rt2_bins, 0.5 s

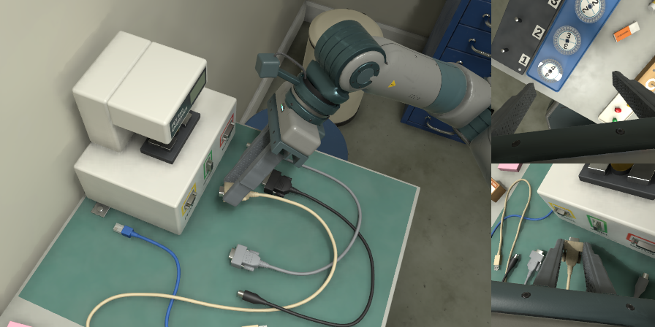R 344 -622 56, 61 11 -79, -31 -88 -36, 31. L 653 -51 163, 0 0 -100, 0 -100 0, 128. Camera 478 -270 707, -21 -50 -84, -95 32 5

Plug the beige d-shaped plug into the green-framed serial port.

0 122 126 133 192 99 106 213 128 128 128 128 128 128 0
